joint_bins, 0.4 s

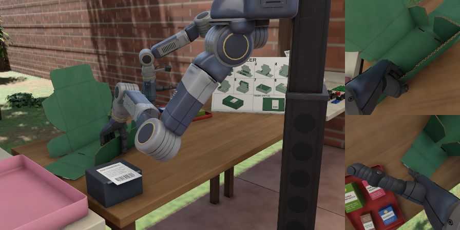R joints 40 95 -120 68 98 -70 -58, 517 -366 867, -8 -73 -68, 7 68 -73, 96, tips 123 4 33, 26 143 98, 4 153 102, -17 142 101, -38 122 87. L joints 32 41 -74 89 28 -77 34, 497 70 798, -20 -1 -98, -96 22 19, 10, tips 15 -31 125, 21 -57 124, 4 -54 125, -12 -58 121, -27 -62 110. Torso joints 566. Base. Camera -80 1062 1255, 34 -90 -28, -94 -34 -3

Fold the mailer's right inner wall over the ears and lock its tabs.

128 128 128 128 128 128 128 255 128 128 128 128 128 128 128 128 128 128 128 128 128 128 128 126 129 130 123 132 129 126 0 131 103 116 127 143 122 128 133 124 128 131 128 128 133 128 128 128 128 128
